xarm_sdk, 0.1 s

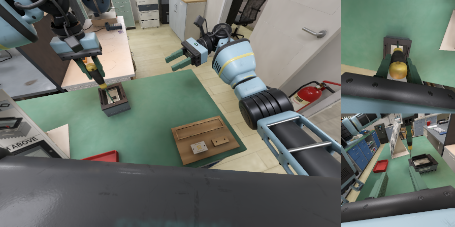R 565 27 248, -45 86 -26, 88 47 1, 50. L 503 302 233, 0 1 -100, -40 92 1, 33. Base. Head 4 55. Camera 161 4 490, 58 4 -82, 6 -100 0
right.set_servo_cartesian([565.5, 26.8, 248.0, 178.8, -75.2, 119.0])
right.set_gripper_position(387)
left.set_servo_cartesian([502.7, 301.7, 232.6, 179.6, 0.0, -156.7])
left.set_gripper_position(256)
base.move(0.0, 0.0, 0.0)
head.move(3.7, 54.8)

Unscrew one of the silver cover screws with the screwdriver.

right.set_servo_cartesian([566.2, 27.1, 246.7, 179.0, -75.2, 118.9])
left.set_servo_cartesian([502.7, 300.7, 228.6, 179.6, 0.0, -148.7])
left.set_gripper_position(2)
base.move(0.1, 0.0, 0.0)
head.move(3.6, 54.7)
